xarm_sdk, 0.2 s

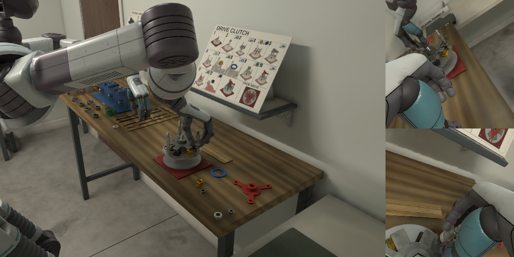R 633 -284 116, 1 -1 -100, 87 -49 1, 16, tips 22 39 153, 34 77 155, 9 73 153. L 559 50 136, 0 1 -100, -7 100 1, 46, tips 21 -24 153, 34 -91 155, 9 -91 154. Base. Camera -63 -1185 702, 54 73 -42, 80 -60 0
right.set_servo_cartesian([633.3, -283.6, 116.2, 179.4, 0.4, 60.6])
right.set_gripper_position(114)
right.move_thumb(22.2, 38.6, 153.0)
right.move_index(33.8, 76.8, 154.8)
right.move_middle(9.0, 73.0, 153.3)
left.set_servo_cartesian([559.5, 49.9, 135.7, 179.5, 0.1, -176.2])
left.set_gripper_position(330)
left.move_thumb(21.1, -24.4, 153.0)
left.move_index(33.7, -91.0, 154.8)
left.move_middle(9.4, -91.0, 154.3)
base.move(0.0, 0.0, 0.0)

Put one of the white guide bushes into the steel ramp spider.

right.set_servo_cartesian([634.1, -284.1, 116.2, 179.5, 0.4, 60.5])
right.set_gripper_position(9)
right.move_thumb(22.7, 43.6, 152.0)
right.move_index(33.3, 73.8, 154.3)
right.move_middle(9.1, 71.7, 153.4)
left.set_servo_cartesian([560.1, 49.8, 135.3, 179.5, 0.1, -176.2])
left.set_gripper_position(329)
left.move_thumb(20.8, -24.4, 153.1)
left.move_index(33.7, -91.1, 154.8)
left.move_middle(9.5, -91.1, 154.4)
base.move(0.1, -0.1, 0.0)
